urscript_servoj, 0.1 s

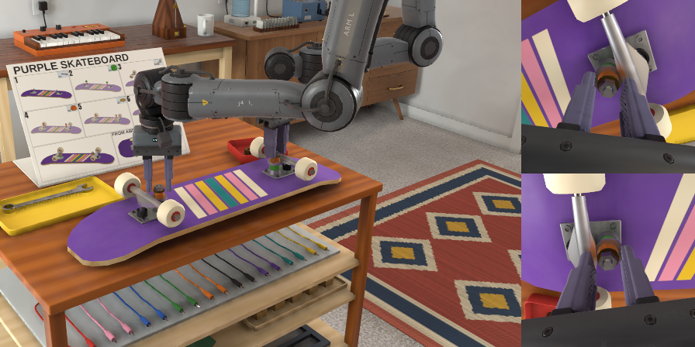R joints -11 11 -44 105 27 -89 40, 271 -66 847, 0 0 -100, 37 93 -1, 29. L joints 1 0 2 88 -28 -90 -38, 432 222 846, 0 0 -100, 89 45 -1, 29. Torso joints 664. Base. Camera -144 1296 1411, 29 -87 -40, -94 -33 4
servoj([-0.1957, 0.1851, -0.7609, 1.8260, 0.4682, -1.5618, 0.6943]) # right
rq_move(176) # right
servoj([0.0243, -0.0024, 0.0390, 1.5406, -0.4903, -1.5678, -0.6549]) # left
rq_move(176) # left
set_torso([0.664])
set_base([0.000, 0.000, 0.0000])

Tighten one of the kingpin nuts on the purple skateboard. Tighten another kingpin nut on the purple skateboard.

servoj([-0.2130, 0.1878, -0.7111, 1.8378, 0.2501, -1.5587, 0.3939]) # right
servoj([0.0062, 0.0035, -0.0154, 1.5611, -0.2597, -1.5633, -0.3599]) # left
set_base([0.000, 0.000, -0.0002])
